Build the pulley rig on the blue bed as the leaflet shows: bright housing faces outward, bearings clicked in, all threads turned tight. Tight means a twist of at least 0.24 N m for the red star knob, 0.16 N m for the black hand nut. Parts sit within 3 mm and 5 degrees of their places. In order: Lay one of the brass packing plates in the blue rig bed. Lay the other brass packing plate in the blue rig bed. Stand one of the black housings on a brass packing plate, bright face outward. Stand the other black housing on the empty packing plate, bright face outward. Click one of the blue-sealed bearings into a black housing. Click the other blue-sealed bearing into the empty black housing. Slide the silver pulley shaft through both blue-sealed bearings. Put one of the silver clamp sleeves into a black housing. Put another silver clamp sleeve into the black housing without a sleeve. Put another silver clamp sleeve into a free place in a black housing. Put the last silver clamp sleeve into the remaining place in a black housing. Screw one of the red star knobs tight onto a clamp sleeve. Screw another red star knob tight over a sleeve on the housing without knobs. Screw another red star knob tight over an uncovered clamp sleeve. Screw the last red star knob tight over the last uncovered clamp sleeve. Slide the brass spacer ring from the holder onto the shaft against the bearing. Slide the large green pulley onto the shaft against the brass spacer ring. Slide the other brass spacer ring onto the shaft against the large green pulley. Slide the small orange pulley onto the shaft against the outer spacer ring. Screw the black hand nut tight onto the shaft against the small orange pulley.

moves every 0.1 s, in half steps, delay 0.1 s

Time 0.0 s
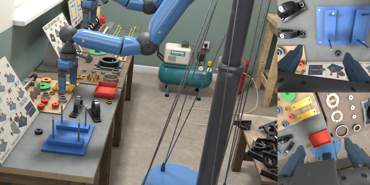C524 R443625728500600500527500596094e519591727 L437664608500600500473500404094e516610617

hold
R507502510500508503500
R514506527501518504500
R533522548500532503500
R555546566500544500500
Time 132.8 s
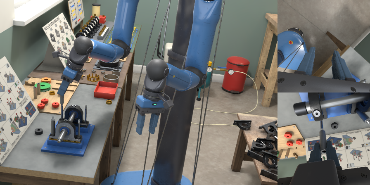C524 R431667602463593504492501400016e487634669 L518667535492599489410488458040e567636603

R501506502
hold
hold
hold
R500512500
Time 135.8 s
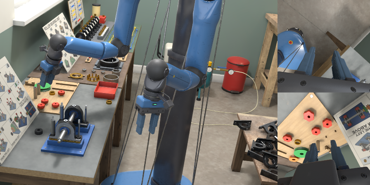C524 R402678647472594520442500418033e486635678 L518667535492599489410488458040e567636603

R427530593502530503500
R446530569502524503500
R467528544502516503500
R485518521
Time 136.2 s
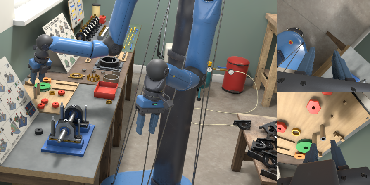C524 R387685667476593527426500433033e477634677 L518667535492599489410488458040e567636603

R496504505501502502500
hold
hold
hold
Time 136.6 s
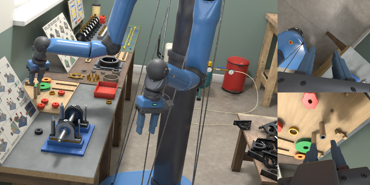C524 R386687669476593529424500435033e476634677 L518667535492599489410488458040e567636603

hold
R500502500
hold
R500500500
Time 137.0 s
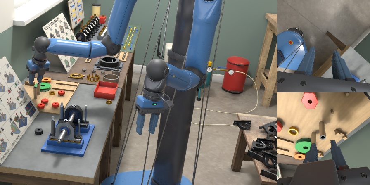C524 R385687669476593529424500435033e476634677 L518667535492599489410488458040e567636603

hold
hold
R498510501
R498522501
R500538500
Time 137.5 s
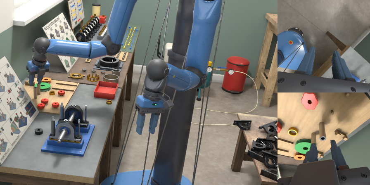C524 R385689669476593529424500435033e476634677 L518667535492599489410488458040e567636603

R500546500
R500536500
R500520500
hold
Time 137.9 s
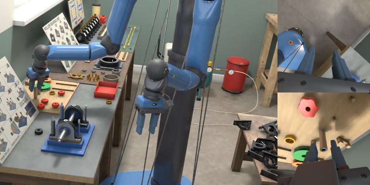C524 R385697669476593529424500435033e475634677 L518667535492599489410488458040e567636603

hold
R502498499500500500467
hold
R500500500
hold
